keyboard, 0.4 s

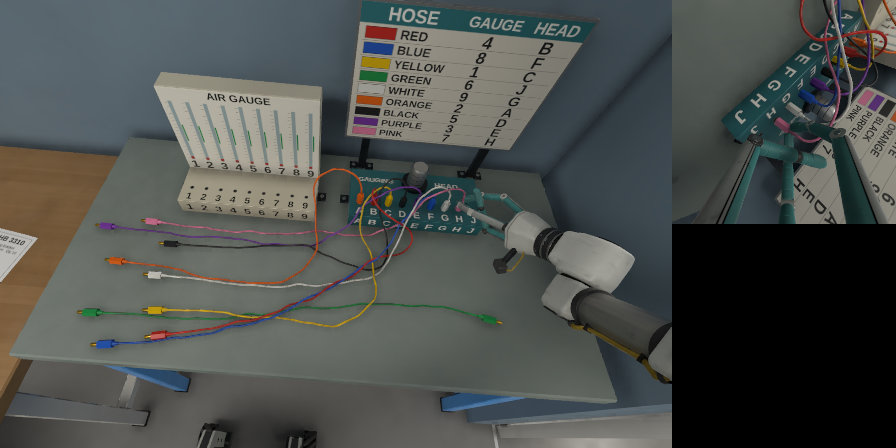R 337 621 451, -36 56 75, -25 -83 50, 44, tips 0 53 154, 6 13 201, -9 14 201. Base. Camera 692, 5 84 54, 100 -6 0

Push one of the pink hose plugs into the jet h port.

> d2 f4 s3 x13
